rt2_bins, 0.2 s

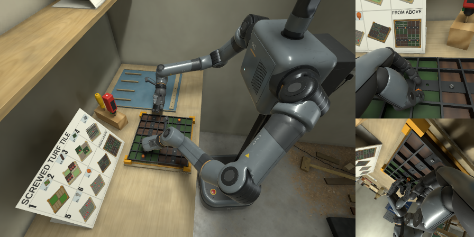R 541 -121 1008, 8 93 37, 5 36 -93, 26, tips 17 26 123, 25 68 124, 6 68 125, -13 40 67. L 570 50 918, 8 -49 -87, -97 -25 5, 3, tips 18 -33 123, 25 -61 125, 6 -44 75, -13 -40 66. Base. Camera 448 561 1726, -3 -63 -77, -100 5 0

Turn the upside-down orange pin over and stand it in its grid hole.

0 128 128 128 128 128 128 185 128 128 128 128 128 128 128 128 128 128 128 128 129 129 129 130 133 112 242 128 128 128 128 128 128 128 128 128 128 128 128 128 128 128
